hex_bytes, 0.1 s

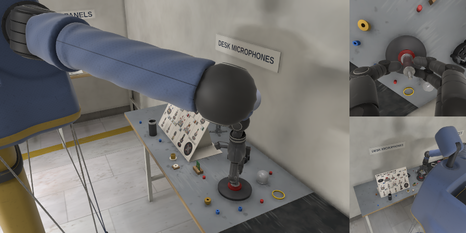R 227 724 888, 4 100 8, 35 -8 93, 24, tips 0 -25 159, 15 21 160, -15 22 161. Base. Camera 797, -1 45 89, 100 3 0

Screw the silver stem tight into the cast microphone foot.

7FD7FC7FF8038335B9D63800800800800800800800800800800800800
